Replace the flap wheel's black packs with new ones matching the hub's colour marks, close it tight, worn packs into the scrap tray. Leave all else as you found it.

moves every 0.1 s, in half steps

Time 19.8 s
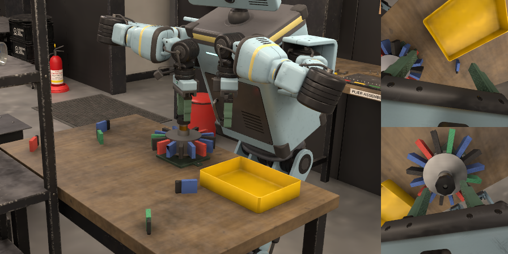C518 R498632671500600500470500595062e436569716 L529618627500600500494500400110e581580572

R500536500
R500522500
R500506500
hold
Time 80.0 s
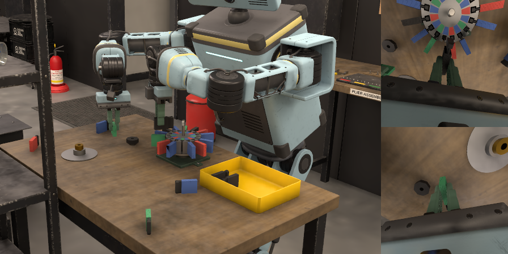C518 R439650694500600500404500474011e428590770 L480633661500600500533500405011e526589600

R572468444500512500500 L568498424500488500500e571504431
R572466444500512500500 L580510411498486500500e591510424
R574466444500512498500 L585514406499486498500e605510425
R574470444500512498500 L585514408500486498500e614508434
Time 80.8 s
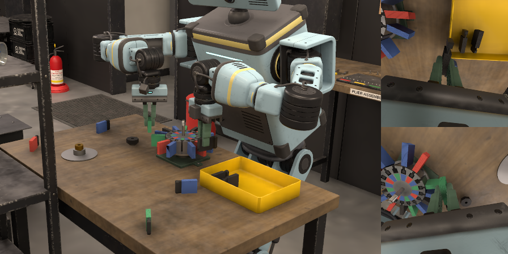C518 R472637668500600500400500493011e428586732 L515637622499600500552500415011e574591573

R577488441500514500500 L585514406500486498500e643496490
R577488441498514500500 L585512408498486500500e642492502
R576492443498512500500 L582514411498486500500e630490514
R569496447500512500500 L574516419499488498500e613490520
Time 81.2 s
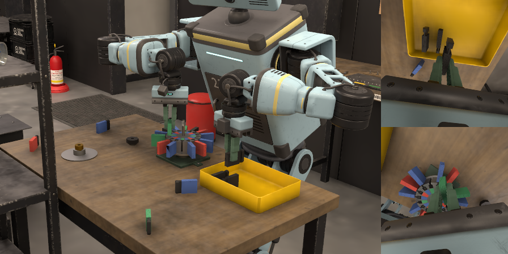C518 R489635655500600500400500503011e436584712 L533640602500600500561500421011e605590574

R549512463500508500500 L551526445500490498500e574494518
R526524480498504500500 L528532470
R508518492 L509520488
R500506498 L501506496
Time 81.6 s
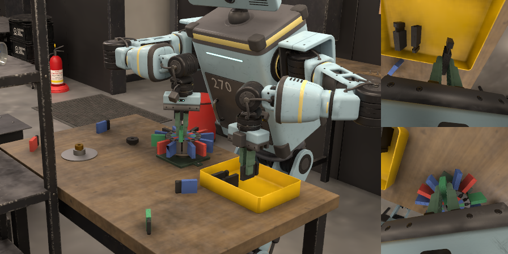C518 R496638650500600500400500507011e441586704 L541645594500600500564500423011e616589576

hold
hold
R500508500 L500520500
R500516500 L500540502
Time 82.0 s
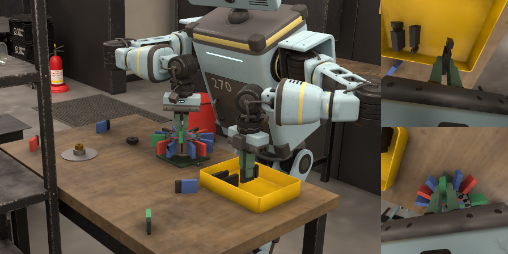C518 R496640650500600500400500507011e441587704 L541648594501600500564500423011e616590577

R500528500 L500552500
R502536500 L500554500
R500540500 L502544500
R500540500500502500500 L500528500
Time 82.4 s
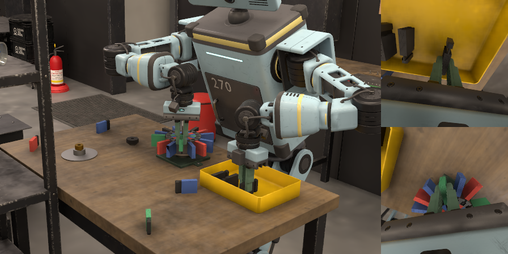C518 R496647650500600500400500507011e441591704 L541659594501600500564500423011e616593577

R500542500 L500518500
R500540500 L500514500
R500526500
hold
hold
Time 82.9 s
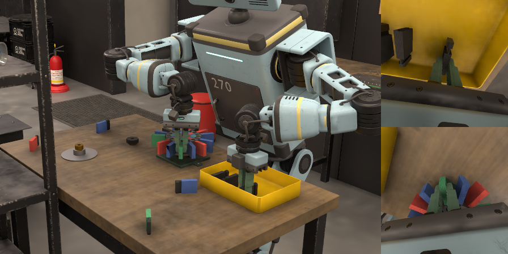C518 R496652650500600500400500508011e442594704 L541661594500600500564500424011e615594577

L500504500
hold
hold
R500500500500500500500 L500494500
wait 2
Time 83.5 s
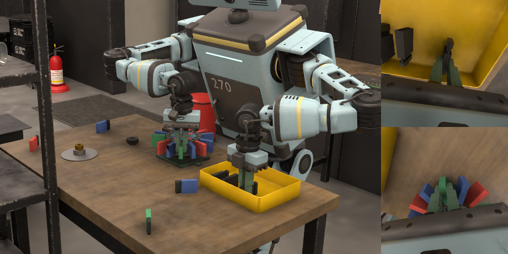C518 R496652650500600500400500508011e442595704 L541660594500600500564500423011e615594577

hold
L500494500
hold
hold
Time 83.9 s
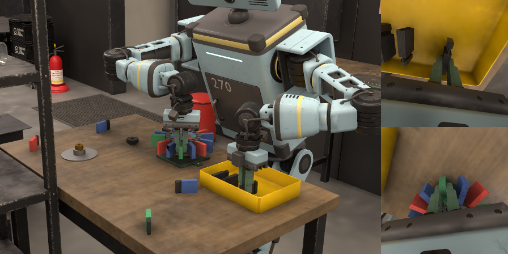C518 R496652650500600500400500508011e442594704 L541659594500600500564500423011e615594577

hold
hold
R500500500500500500511 L500506500500500500511
hold
hold
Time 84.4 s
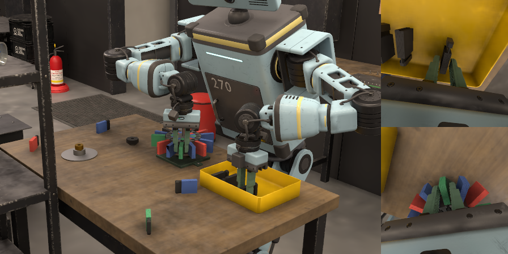C518 R496652650500600500400500508022e442594704 L541660594500600500564500423022e615594577

hold
R500492500 L500490500
R500476500 L500474500
R500462500 L499454498
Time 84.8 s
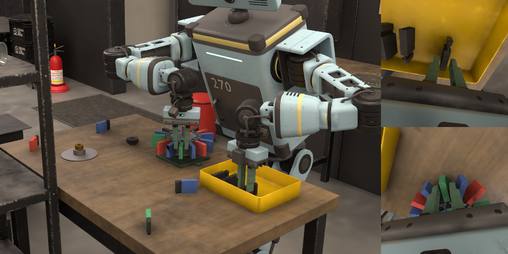C518 R496649650500600500400500508022e442593704 L541656594500600500564500424022e616593577

R502456500 L495434497500504500500
R500466500 L480436489500520500512
R500486500 L457460475500542500500
L434482461500564500500
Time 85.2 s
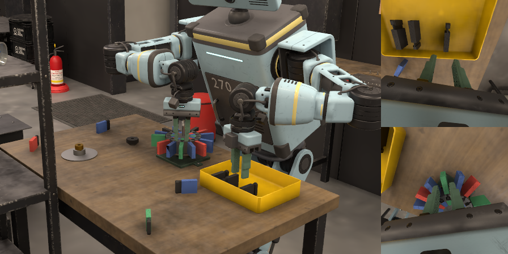C518 R496643650500600500400500508022e441590704 L535645590500600500546500411034e612591575

L413498451500582498500
R500500500 L404504447500590500500e409506485
L404506447500592500500e412500490
L406508446498592500500
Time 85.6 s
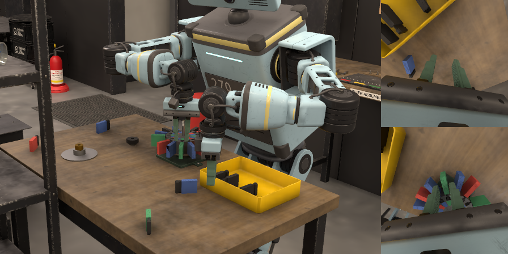C518 R496643650500600500400500508022e441590704 L514645578501600501479501402034e593592572

L406508446500592502500
L408508446500590502500
L410506449498588501500
L411508451498586500500
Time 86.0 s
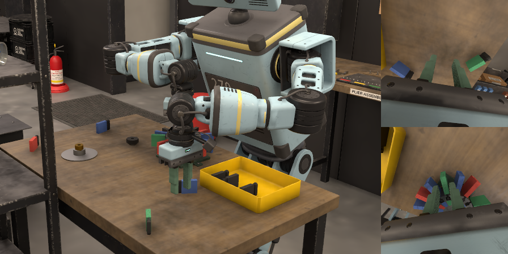C518 R496643650500600500400500508022e441590704 L494646567500600501422501437034e573594574

L415510452500582500500
L421510453500578502500e408492531
L432514460500566502500e415492534
L453526472498546501500
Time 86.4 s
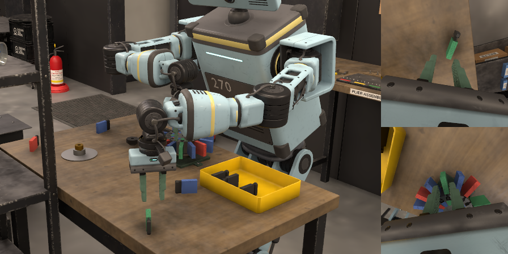C518 R496643650500600500400500508022e441590704 L478649558501600501401501485034e552592581

L477532484498524501500
L492518492498510501500
L499506498
hold
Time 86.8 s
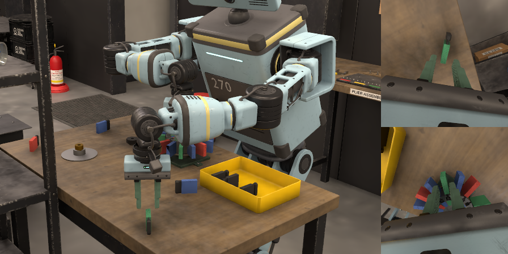C518 R496643650500600500400500508022e441590704 L476652557500600500400500493034e548594583

hold
L499510496500496500500
L500518494500494500500
L499528496
